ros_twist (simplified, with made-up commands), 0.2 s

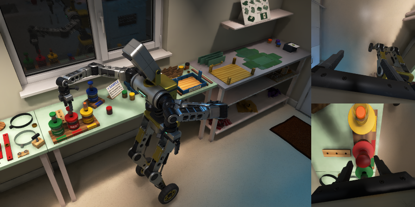R 497 -360 216, 1 -1 -100, -15 99 -1, 63. L 222 412 335, 0 0 -100, 0 -100 0, 110. Base. Camera 815 1066 1307, -48 -62 -62, -80 60 1

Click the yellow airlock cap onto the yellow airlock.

right_twist: {linear: {x: -0.001, y: 0.000, z: 0.075}, angular: {x: 0.00, y: 0.00, z: 0.06}}
right_gripper: {position: 0.063}
left_twist: {linear: {x: 0.000, y: 0.000, z: 0.000}, angular: {x: 0.00, y: 0.00, z: 0.00}}
left_gripper: {position: 0.110}
cmd_vel: {linear: {x: 0.000, y: 0.000}, angular: {z: 0.00}}
